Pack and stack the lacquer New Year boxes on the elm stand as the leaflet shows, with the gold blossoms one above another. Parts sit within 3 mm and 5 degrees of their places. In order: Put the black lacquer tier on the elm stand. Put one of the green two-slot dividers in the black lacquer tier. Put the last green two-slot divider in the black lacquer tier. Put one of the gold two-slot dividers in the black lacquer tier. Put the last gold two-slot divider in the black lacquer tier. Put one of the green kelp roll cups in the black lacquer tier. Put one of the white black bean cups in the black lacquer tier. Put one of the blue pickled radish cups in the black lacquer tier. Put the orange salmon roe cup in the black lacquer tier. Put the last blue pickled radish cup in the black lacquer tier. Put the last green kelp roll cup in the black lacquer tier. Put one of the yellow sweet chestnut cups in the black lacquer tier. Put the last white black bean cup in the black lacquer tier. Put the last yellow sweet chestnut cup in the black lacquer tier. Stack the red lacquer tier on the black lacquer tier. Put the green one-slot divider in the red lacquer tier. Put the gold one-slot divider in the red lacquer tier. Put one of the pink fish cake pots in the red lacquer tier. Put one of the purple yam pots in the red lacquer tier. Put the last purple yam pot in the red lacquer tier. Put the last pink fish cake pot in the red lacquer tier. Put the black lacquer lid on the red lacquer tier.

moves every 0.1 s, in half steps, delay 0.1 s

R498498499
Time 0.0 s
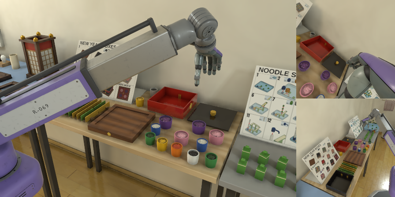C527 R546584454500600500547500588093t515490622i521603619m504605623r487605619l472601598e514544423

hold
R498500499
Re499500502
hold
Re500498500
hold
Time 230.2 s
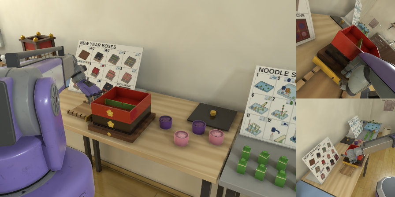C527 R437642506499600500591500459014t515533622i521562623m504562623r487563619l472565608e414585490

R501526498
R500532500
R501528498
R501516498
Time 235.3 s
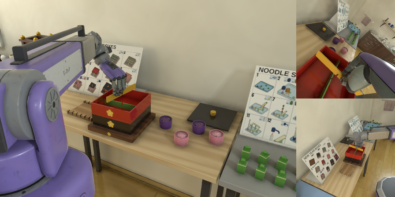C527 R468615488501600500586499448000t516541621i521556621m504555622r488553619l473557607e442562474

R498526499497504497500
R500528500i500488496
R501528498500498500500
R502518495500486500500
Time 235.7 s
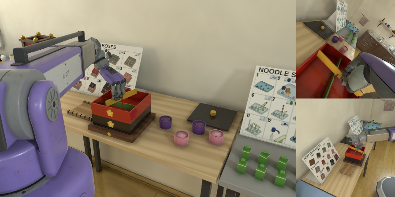C527 R467620488503600498584497447000t516542621i520557621m504555622r488553619l473556607e440568476

R504506495500474500500
R504500495500468500500
R504500495502470501500
R502498495502482501500
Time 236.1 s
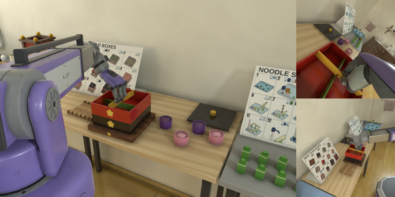C527 R468623488503600498592497460000t516542621i522556621m504555622r488553619l473556607e440570471

R502498496
hold
hold
hold
R501498498503498499500
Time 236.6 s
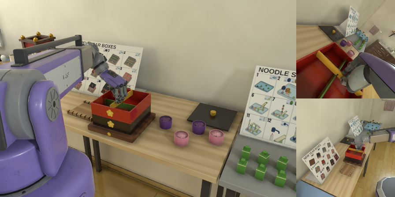C527 R468623488503600499594497467000t516542621i522556621m504555622r488553619l473556607e439570469

R501500498505496498500
hold
R501502498
R501504498
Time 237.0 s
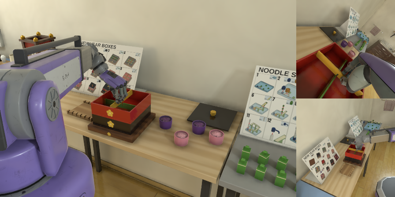C527 R468623488503600501595497469000t516542621i522556621m504555622r488553619l473556607e439570467

R501504498
R501504498
R501506498
hold
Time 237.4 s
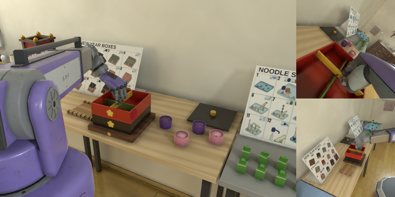C527 R468625488504600501595497469000t516542621i522556621m504555622r488553619l473556607e439571467

hold
hold
R501504498
R501508498
R501508498t501518492r500499500
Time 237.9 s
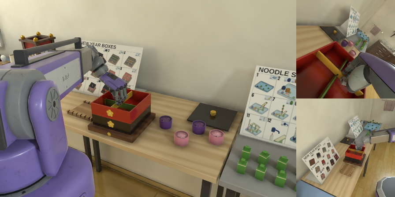C527 R468626488503600501595497469000t516542621i522556621m504555622r488553619l473556607e439572467

R501506498
hold
R503500497
R503500497
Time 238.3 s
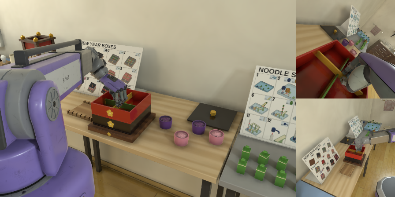C527 R468627488504600501595497469000t516542621i522556621m504555622r487553619l473556607e439573467

R503502497
R501504498
R501506498
R501508498i499488496m501495498r500497499
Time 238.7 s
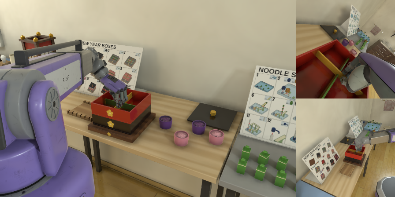C527 R468628487503600501595497469000t515542621i522556621m504555622r487554619l473556607e439574467

R501510498
R501508498
R501504498
hold
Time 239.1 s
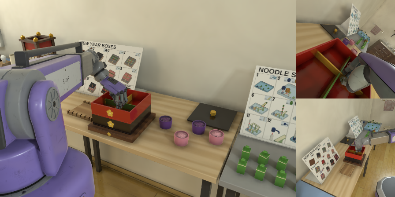C527 R468630487504600501595497469000t516541621i522556621m505555622r487553619l473556607e439576467

R501500498
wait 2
Rt500509496i499494498m500498499r500499500
Rt499500500i499500500m499500500r501500500
Rt500499500i500501500m500501500r500501500l500501500
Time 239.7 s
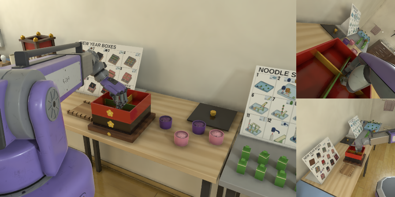C527 R468630487504600501595497469000t516541621i521556621m505555622r487553619l473556607e439576467

hold
Rt500500499i501501500m501501500r500502500l500502500
Rt500499499i500501500m500502500r500502500l500502500
Rt500495500i500505501m500505500r500505500l500507500
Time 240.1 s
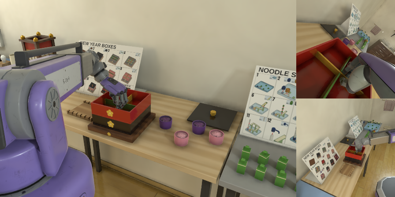C527 R468631487503600501595497469003t515539622i522558622m505556622r487555619l473558608e439576467

Rt500494500i500506501m500506500r500507500l500505500
Ri500504501m499504501r500506500l500505500
hold
R501490498t500499501
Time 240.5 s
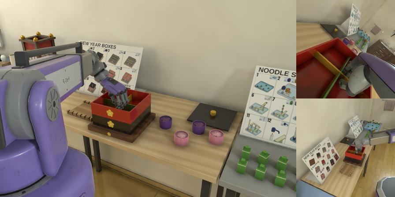C527 R468631487503600501595497469014t515533621i522563623m504562622r487562619l473564608e439576467

R501476498i499499500
R501466498
R501464498
R501470498
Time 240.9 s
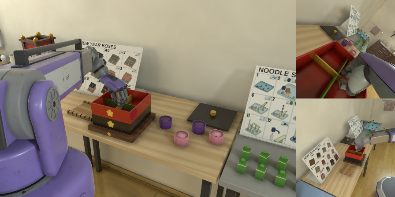C527 R468626487503600501595497469014t515533622i521562623m504562623r487562619l473564608e439573467

hold
hold
hold
hold
hold
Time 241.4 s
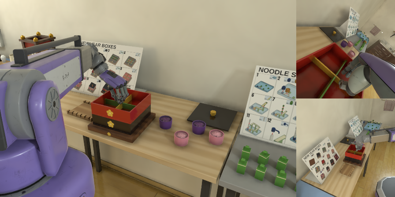C527 R468623487503600501595497469014t515533622i521562623m504562623r487562619l473564608e439570467

Rt500496501i501507501m500503501
Rt499483502i502520501m500513502r501494497l501496499
Rt500470502i502532499m501527503r502479483l505483493
Rt500467499i502532496m502535500r503473469l508472479
Rt500473497i502523495m502529498r502480467l507476470
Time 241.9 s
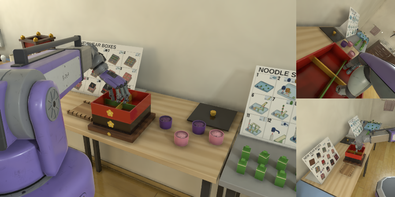C527 R468623487503600501595497469057t515512625i523587623m504581626r489548610l476553604e439570467

Rt500484497m502518497r501490479
Rl502495485
Rr501499497l502498494
R501496498t500502500i500498501m500499500r501499495l502499494
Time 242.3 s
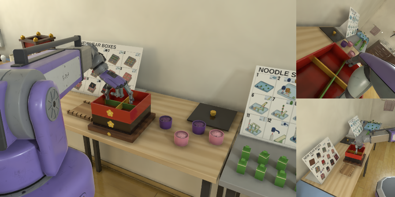C527 R468623487504600501595497469093t515491622i524603619m507605623r491532583l480533576e439570467

R507480494t500506500i500495502m500495500
R518464489500498500500t500509500i500492502m500491500l501500497
R544458476501496503500t500510500i500491503m500490500
R568462465501494503500t500505500i500491502m500489500
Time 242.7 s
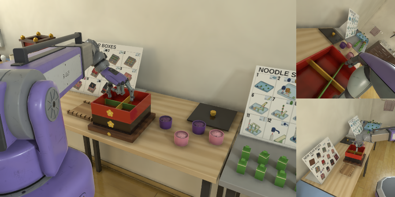C527 R470620487503600501595497469088t515496622i524599621m507600623r492532578l482533571e440567466

R589472454499492502500t500505500m500496500
R595482449500490500500t500504500m500496500
R602490445500490500500t500508500i499495501m500497500r500499498l501500499
R602496445500490500500t500499500i500499500m500499500r500500499l501500500
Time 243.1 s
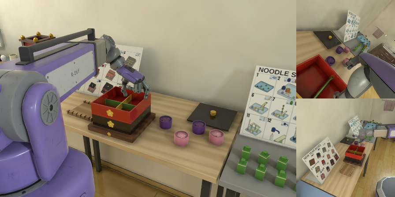C527 R489614477501600501597499476071t515504622i524590623m506591623r492532578l482533571e454561456

R601504447499490502500t500499500
R601510447499490502500t500499500m500500499l500500501
R600518448500490500500i500501500m500499500
R598528448498490499500
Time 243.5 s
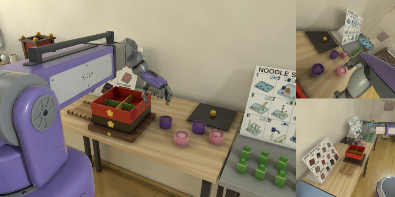C527 R507614468499600501598501482070t515505622i524589623m506590623r492532578l482532570e472561445

R592544452498490499500
R581560456500492500500
R563576467501494498500
R540584479501496498500m500501500
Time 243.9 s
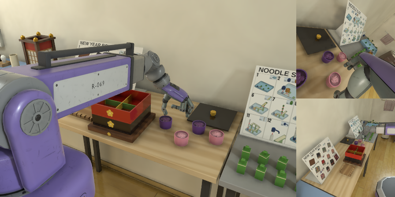C527 R528625457499600500599501490068t515506622i524589623m506589623r492532578l481532571e488568435

R520574489
R510554493
R503528497
hold
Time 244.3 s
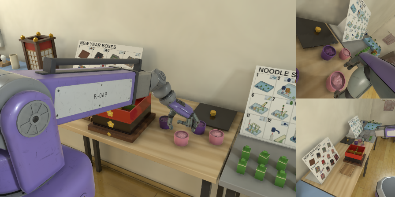C527 R532639455499600500600501491069t515506622i524589623m506590623r492532578l481532571e493581433

hold
R498500499
hold
hold
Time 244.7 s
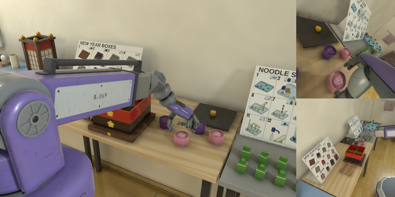C527 R532640455499600500600501491069t515506622i524589623m506590623r492532578l481532571e493582433

R501514498
R499530497
R500536500
R500532500
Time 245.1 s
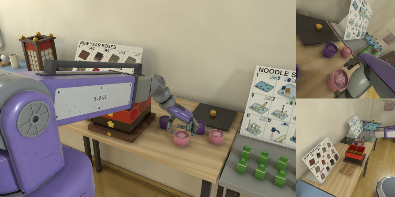C527 R532643455499600500600501491069t515506622i524589623m506590623r492532578l481532571e493585433

R501520498
hold
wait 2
Rt500504500i500498500m500497500
Rt500505500i500495500m500495500
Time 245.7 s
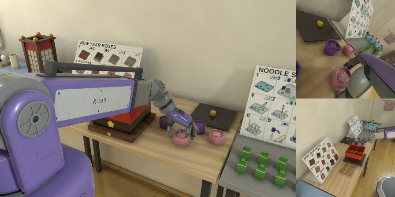C527 R532647455499600500600501491069t515506622i524589623m506590623r492532578l481532571e493589433

hold
Ri500495500m500495500
Rt500502500i500495500m500495500
Rm500495500
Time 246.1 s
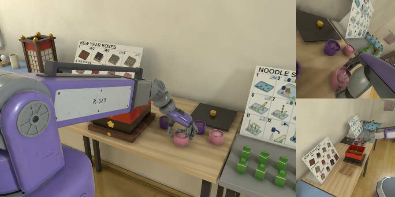C527 R532647455499600500600501491058t515511622i524583623m506584623r492532578l481532571e493589433

Rt500502500m500497500
Rt500501500i500499500m500499500
Rt500505499i500497500m500497499r500499499l501500499
Rt500511499i499494500m500494499r500499496l501499496
Rt501515498i499492500m500492499l502499496
Ri499492500r500499496l502499496
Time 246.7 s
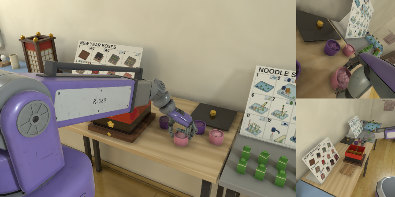C527 R532647455499600500600501491052t515513622i524580623m506580623r492531576l482532568e493589433

R498488499t501515498i499491500m500492499r500499496l502500496
R498470499t501513498r500499496l501500496
R497446501500498500500i500492499r500499496l501499496
R494422504m500493498r500499496l501499496
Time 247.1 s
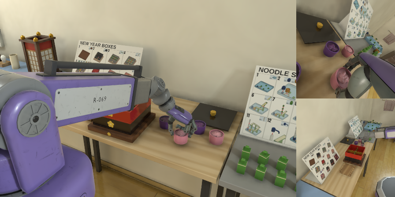C527 R532645455499600500600501491052t515513622i524580623m506579623r492530572l483531563e492587433

R482408511500496500500r500499496l501500496
R468404523500494500500t500510499i499494500m500495499r500499496
R454412534500490500500t500507499i499495500m500496499r500499496
R443426544499486502500t500505499i499496500m500497500r500500497
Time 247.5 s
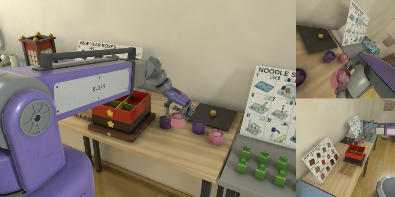C527 R527625459500600500600500495052t515513622i524580623m507579623r492529567l484531558e489572434

R432438553499484502500t500504499i500497500m500498500r499501499l500500503
R425452559500484500500t500503499r499501502l500500505
R419462562500484500500r499501503l500501506
R417470563502482501500i499496500m500496499r500501503
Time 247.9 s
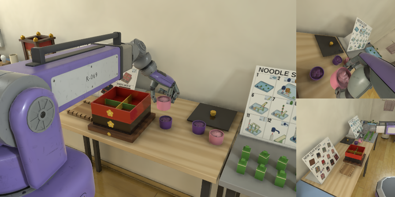C527 R514614468500600499600500504053t515513622i524580623m507580623r492529568l483531560e478561440

R417476563502482501500t500505499i499495500
R417482563502482501500t500506499m500495499r500500498l501500501
R416486565499482502500t500507499i499494500r500499496l501500499
R416488565499480502500t500508499l501500498
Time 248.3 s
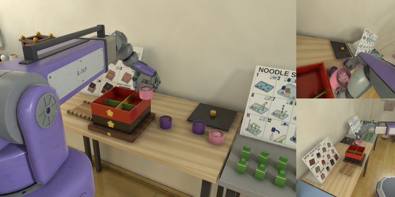C527 R495609484500600499598500518052t515513622i524580623m507580623r492530571l483531563e464557449

R416492565502480501500t500509499m500494499r500499496l500500497
R417496563502482501500t501510499i500493500r500499496
R419502562501482503500r500500496l500500498
R424506558501482503500r500500496l501500498
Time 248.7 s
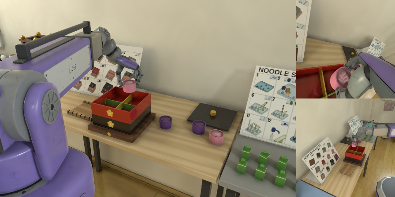C527 R477608498500600499595500531052t515513622i524580623m507579623r492529567l483531559e451556459

R440514545502486501500
R461520528502492501500t501513498m499494499r500500497
R481520513502496501500i499493499
R494510504
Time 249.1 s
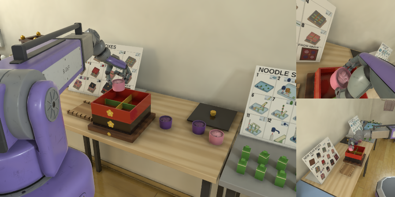C527 R465612506500600499592500539052t516513622i524580623m506579623r492529564l483531557e441559467

R498500499
Rt500510499i499494500m500495499
Rt500507499i499495500m500496499
Rt500505499i500496500m500497499r499501500l501500503
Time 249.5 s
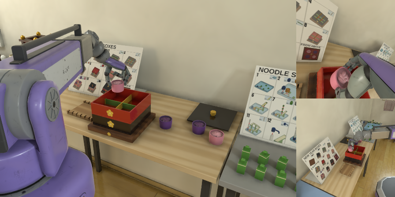C527 R465612507500600500592500540052t516513622i524580623m506579623r492529564l483531557e440560467

Rt500504499i500497500m501498500r499501502l500500505
R503508499t500503499r499501504l500500506
R503526499499500502500r500500504l500500506
R503542497t500504499i499495500m500496499r500500502
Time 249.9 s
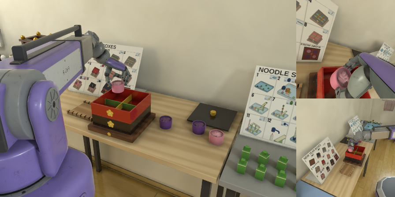C527 R465614507500600500592500540053t516513622i524581623m507580623r492530569l483531561e441560467

R503550497t500506499m500495499r500500499l501500502
R503548499i499494500r500500497l501500499
R501542498t500507499l501500498
R501528498t500508499i500493500m500494499r500499496l501500497
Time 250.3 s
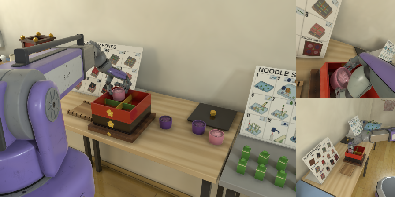C527 R465624507499600499592501540052t516513622i524580623m507580623r492530570l483531562e441569468

Rt500509499r500499496
Rt500510499r500500496l501500498
Rl501500498
Rr499500497
R501500498500498500500t500505500i499497500m500497500r500500499
R501500498500496500500t500501500i500501500m500501500r500500501l500500501
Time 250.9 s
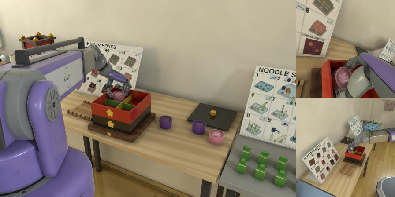C527 R465627507499600499592501540052t515513622i524580623m507579623r492529565l483530558e441572468

R501500498500496500500t500499500
R501500498499496502500m500501500
R501498498500494500500t500499500i500501500m500501500
R501498498500494500500t500498500m500501500
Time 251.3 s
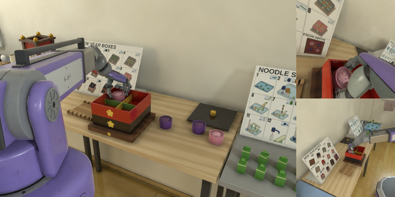C527 R465627507499600499591501542055t516512622i524581623m507581623r492529566l483530558e442572467

Rt500495500i500504500m500504500
R502496496t500497500i500503500
R502486496500502500500m500505500r500500503l500500503
R501472498i500501500m500503500r499500505l500500506
